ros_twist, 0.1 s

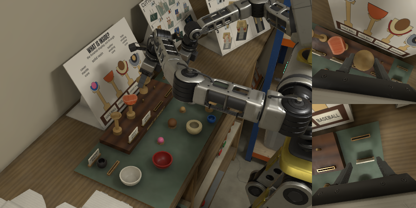R 547 -201 71, 18 0 -98, 1 -100 0, 72. L 610 43 157, 33 6 -94, 17 -99 0, 56. Base. Camera 54 1018 992, 35 -68 -65, -89 -46 0

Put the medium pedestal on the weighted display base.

right_twist: {linear: {x: 0.000, y: 0.000, z: 0.000}, angular: {x: 0.00, y: 0.00, z: 0.00}}
right_gripper: {position: 0.072}
left_twist: {linear: {x: 0.016, y: -0.026, z: -0.117}, angular: {x: 0.00, y: 0.00, z: 0.00}}
left_gripper: {position: 0.050}
cmd_vel: {linear: {x: 0.000, y: 0.000}, angular: {z: 0.00}}
